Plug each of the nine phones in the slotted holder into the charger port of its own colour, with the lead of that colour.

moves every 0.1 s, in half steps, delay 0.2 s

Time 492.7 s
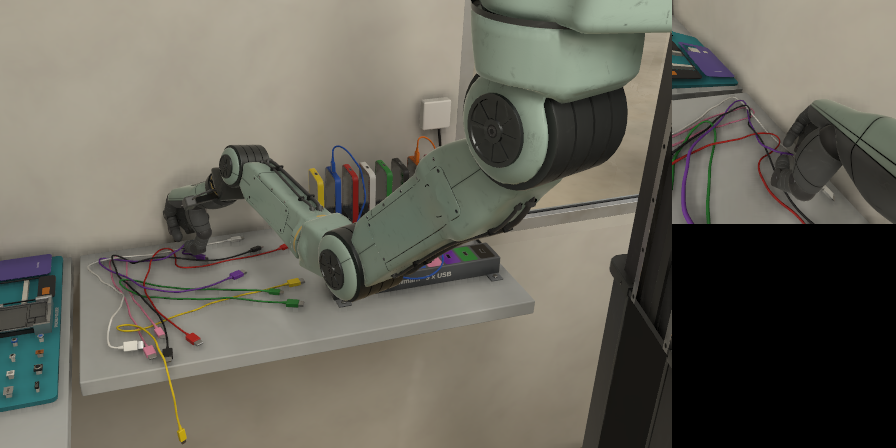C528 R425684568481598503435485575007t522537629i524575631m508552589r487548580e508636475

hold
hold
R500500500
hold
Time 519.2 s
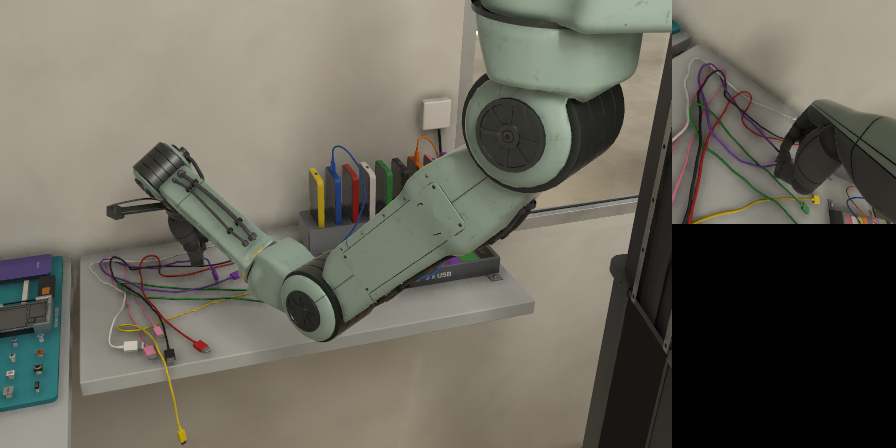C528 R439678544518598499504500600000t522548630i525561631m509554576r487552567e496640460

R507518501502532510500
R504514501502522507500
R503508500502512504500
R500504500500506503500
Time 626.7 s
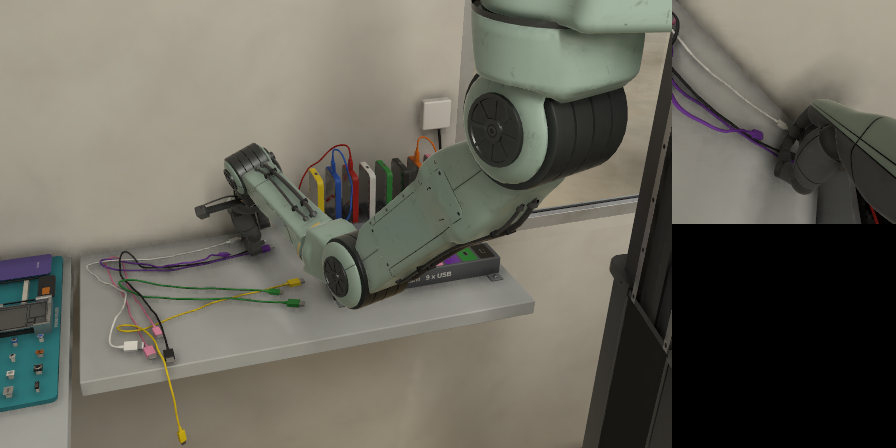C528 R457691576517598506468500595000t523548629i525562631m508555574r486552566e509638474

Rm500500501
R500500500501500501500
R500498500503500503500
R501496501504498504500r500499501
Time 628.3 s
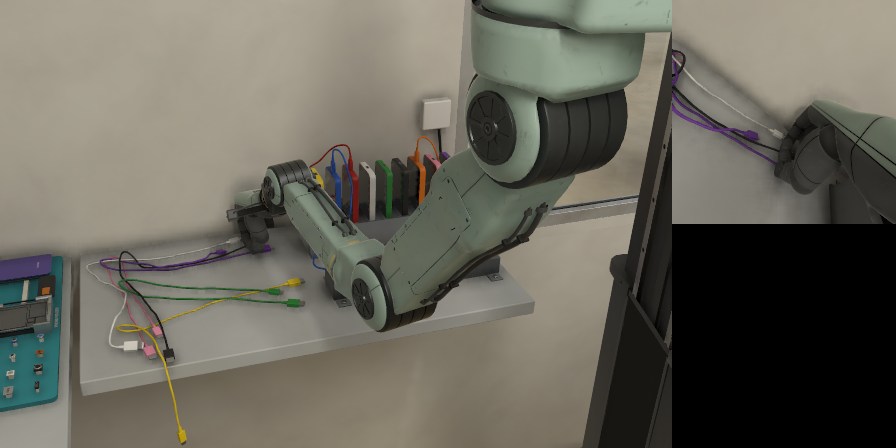C528 R455691579489598515459481589000t522548629i525562632m508555576r486552568e519645470

hold
hold
hold
hold
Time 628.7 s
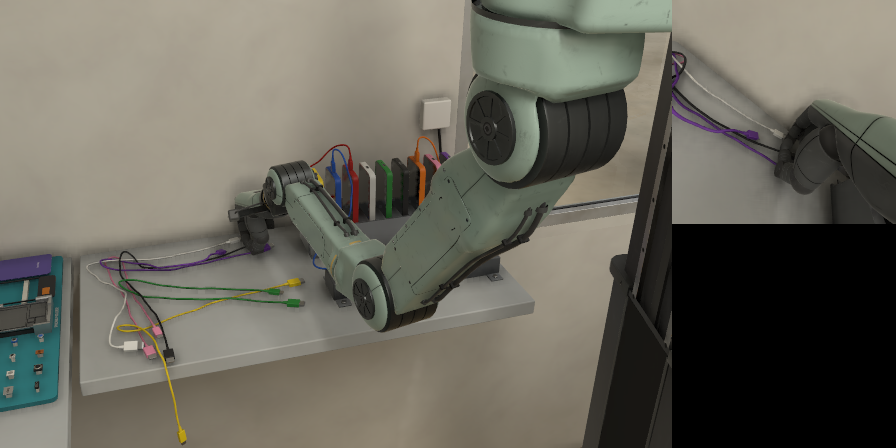C528 R455691579488598515459481589000t522548629i525562632m508555576r486552568e519645470

Rt501510493i502490492m500500502r500499502
R500500500t500500497i500502497m500499505r500498507
Rt499491500i499511499m500498511r500499508
R500498500t498490500i496512500m500500509r500500508
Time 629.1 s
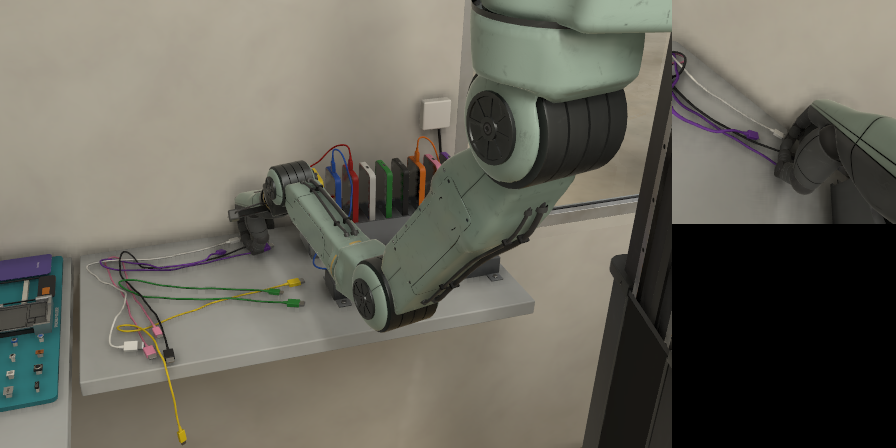C528 R455691579488598515459481589000t523548629i526562632m508555576r486551568e519645470

R501494499t499489501i497510501m500500507r500499506
R504484496500502500500t500492500i499504500m500500504
R509476487500504500500t500495500m500500502
R518470471497510500500t500500501i500499500m500499502
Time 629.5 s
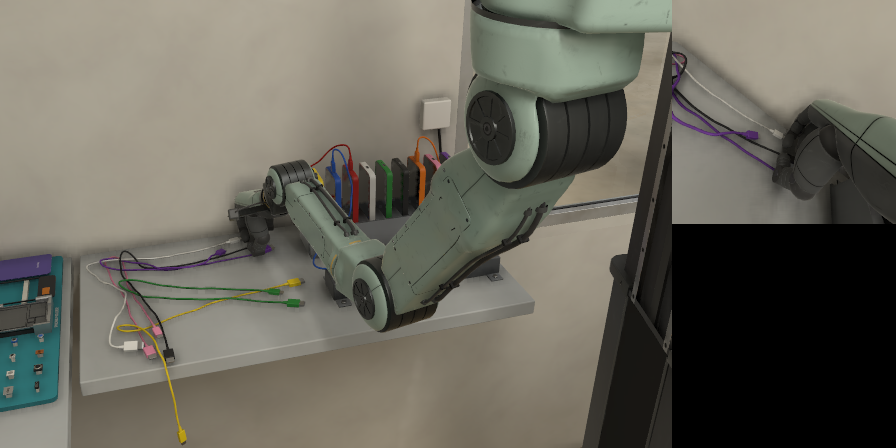C528 R456690579488598515459481589005t522539628i524574631m508554587r486550577e519645470

R530468454493518502500t500503500
R542466435492524503500
R553470419490530502500
R561478407489534501500t500501500
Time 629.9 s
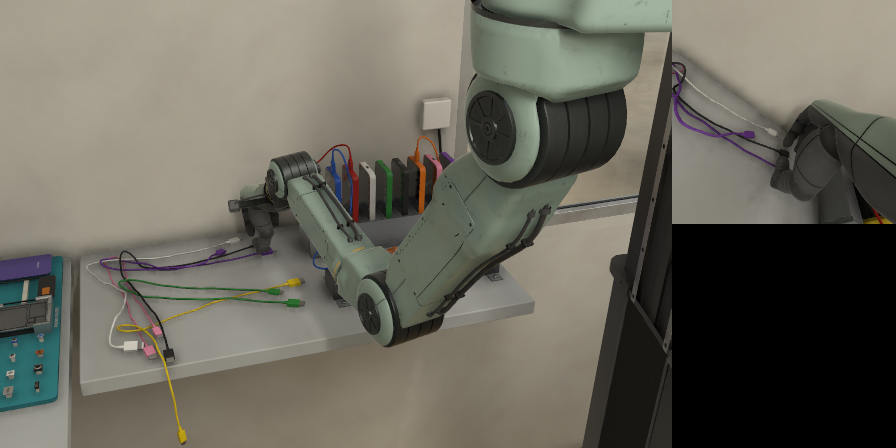C528 R460684573488598514467483593008t522536629i524574631m508552590r486549579e521649464

R568486400487536502500
R569492395487536502500
R569494395486536501500
R563500408486532501500
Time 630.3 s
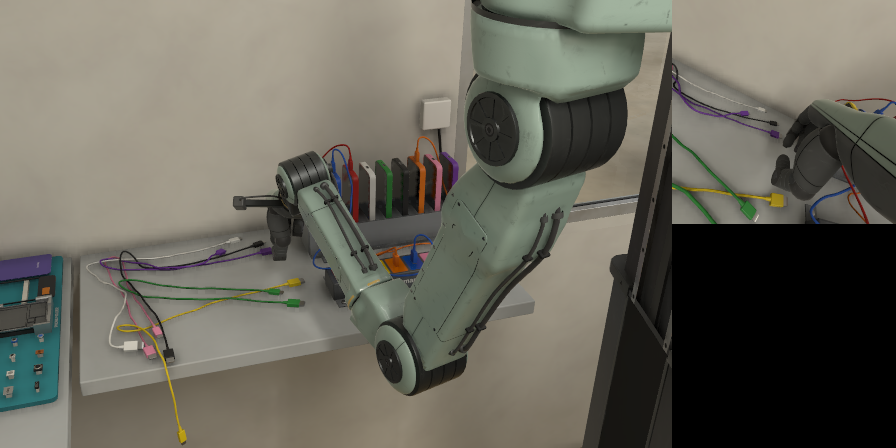C528 R473679553488599510491489599005t522539629i524574631m508552590r486549579e528658449

R551510425489526501500
R536516444492520500500
R525516463493514499500
R512514481
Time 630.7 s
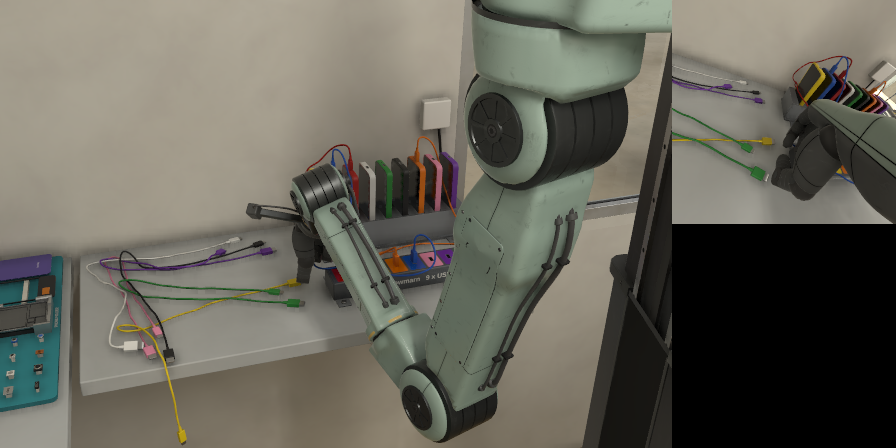C528 R487679532488599505516497599005t522539629i524574631m508552590r486549579e535663435

R504514493
R501510499
hold
hold
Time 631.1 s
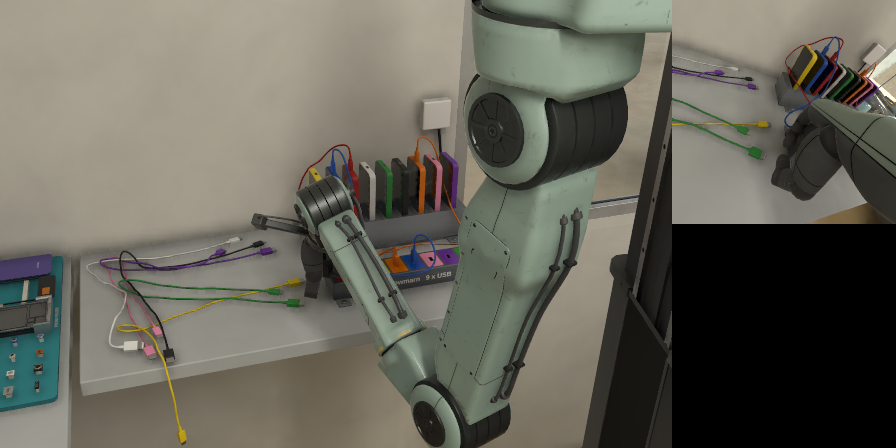C528 R490682527488599503522500598005t522539629i524574631m508552590r486549579e538664431

hold
R492504500
R482508502
R469514505
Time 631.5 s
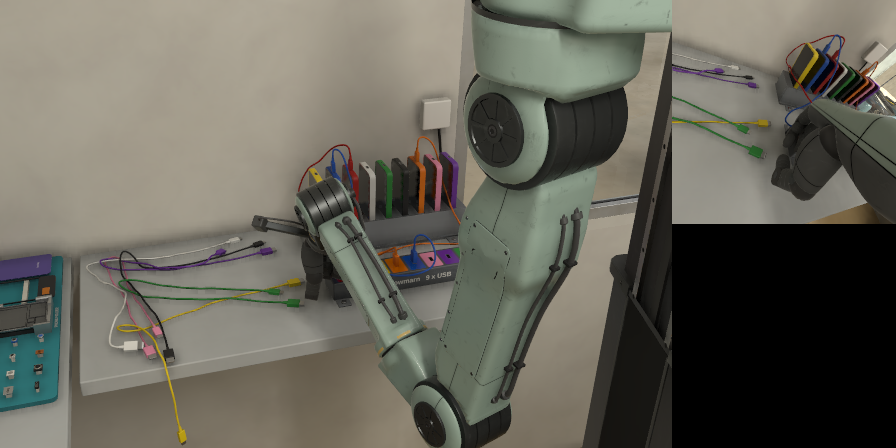C528 R490682527488599503522500598005t522539629i524574631m508552590r486549579e538664431

R458520505
R451524507500502500500
R452524506
R465524503
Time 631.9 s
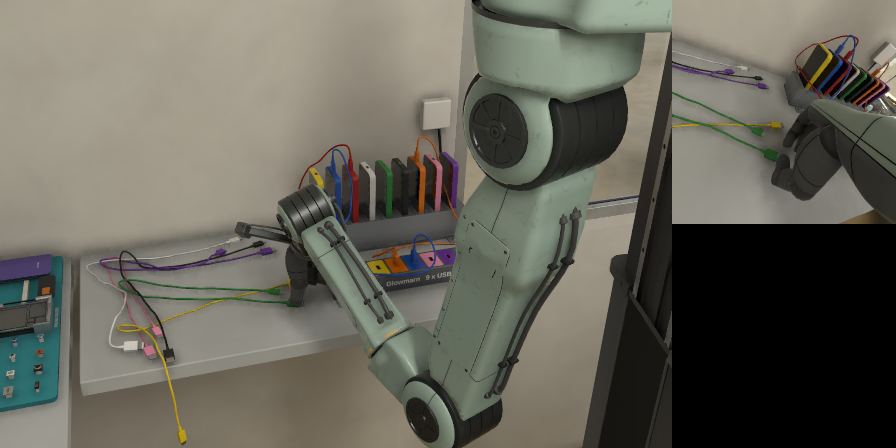C528 R482686528489599503522500598005t522539629i524574631m508552590r486549579e535663433

R480522504
R492516500
R500512500
hold
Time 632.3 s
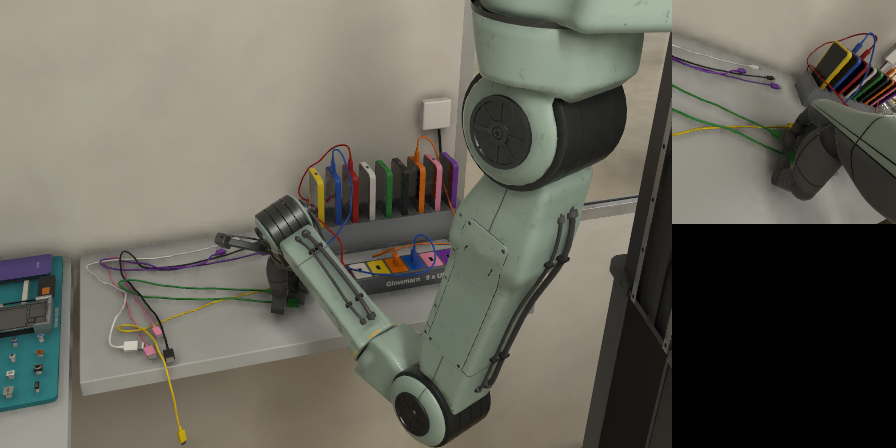C528 R475692529489599502523500597005t522539629i524574631m508552590r486549579e532663435

hold
R501504499i500499500
Rt500503501i500496501
hold
Rt500504500i500496500
